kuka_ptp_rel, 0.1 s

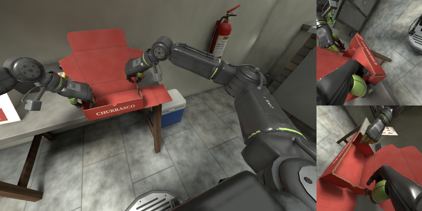R joints 84 41 -73 91 83 -55 -31, 595 -111 90, 43 -4 -90, 29 95 9, 3, tips 15 34 123, 16 59 124, 6 44 64, -10 43 57, -22 41 52. L joints 103 38 -101 88 111 -59 -53, 541 121 52, 27 16 -95, 3 98 17, 5, tips 16 -34 124, 16 -63 125, 7 -46 62, -10 -43 56, -22 -42 50. Torso joints 236. Base. Camera 97 -30 426, 64 -26 -72, -38 -93 0

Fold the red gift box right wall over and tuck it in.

R: PTP_REL {A1 -0.34, A2 1.59, A3 0.49, A4 2.09, A5 -1.26, A6 0.37, A7 6.13}
R: GRIP(12.6)
R: SET_thumb({thumb_x 0.0, thumb_y -6.2, thumb_z 0.2})
R: SET_index({index_x -0.5, index_y 6.3, index_z 0.0})
R: SET_middle({middle_x 0.0, middle_y -0.4, middle_z 4.2})
R: SET_ring({ring_x 0.1, ring_y -1.7, ring_z 3.9})
L: GRIP(0.0)
